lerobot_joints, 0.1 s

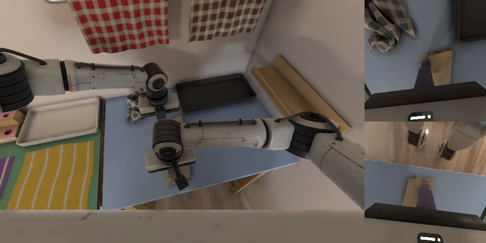R joints 57 9 -90 103 57 -92 81, 304 31 14, 0 0 -100, -22 98 0, 0. L joints 81 17 -109 77 88 -68 -106, 486 77 14, -3 -1 -100, 23 -97 0, 0. Torso joints 377. Base. Head 0 56. Camera 140 0 574, 56 0 -83, 0 -100 0
{"right_j1.pos": 56.8, "right_j2.pos": 8.8, "right_j3.pos": -90.3, "right_j4.pos": 103.2, "right_j5.pos": 57.1, "right_j6.pos": -92.2, "right_j7.pos": 81.1, "right_grip.pos": 0, "left_j1.pos": 81.0, "left_j2.pos": 17.0, "left_j3.pos": -108.6, "left_j4.pos": 76.7, "left_j5.pos": 88.3, "left_j6.pos": -68.0, "left_j7.pos": -105.9, "left_grip.pos": 0, "t1.pos": 376.9, "forward.pos": 0.0, "left.pos": 0.0, "turn_left.pos": 0.0, "pan.pos": 0.0, "tilt.pos": 55.9}

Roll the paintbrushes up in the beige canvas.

{"right_j1.pos": 56.6, "right_j2.pos": 8.5, "right_j3.pos": -90.5, "right_j4.pos": 102.6, "right_j5.pos": 56.8, "right_j6.pos": -91.9, "right_j7.pos": 81.0, "right_grip.pos": 0, "left_j1.pos": 80.8, "left_j2.pos": 17.2, "left_j3.pos": -108.7, "left_j4.pos": 76.5, "left_j5.pos": 88.4, "left_j6.pos": -68.0, "left_j7.pos": -106.3, "left_grip.pos": 0, "t1.pos": 376.4, "forward.pos": -0.1, "left.pos": 0.0, "turn_left.pos": 0.0, "pan.pos": 0.0, "tilt.pos": 55.9}
